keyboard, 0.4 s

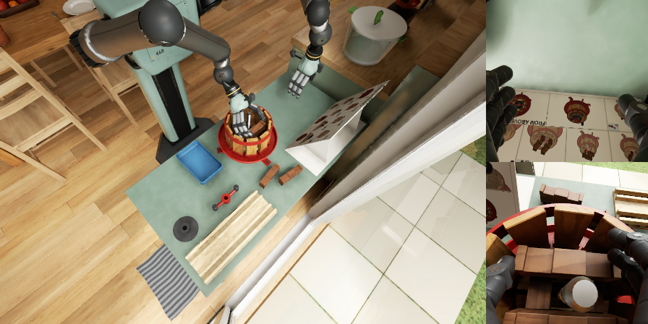R 59 749 542, 52 66 -55, -62 -15 -77, 96, tips 0 -63 145, 23 49 147, 0 50 147, -23 64 145. L 278 718 747, 0 100 0, 70 0 72, 108, tips 0 64 145, 23 -62 146, 0 -62 147, -23 -62 146. Base. Camera 912, 2 89 45, 100 -2 0

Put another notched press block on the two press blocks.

R> a1 f3 x15 thumb 0 -5 -1 ring 0 6 0 L> x1
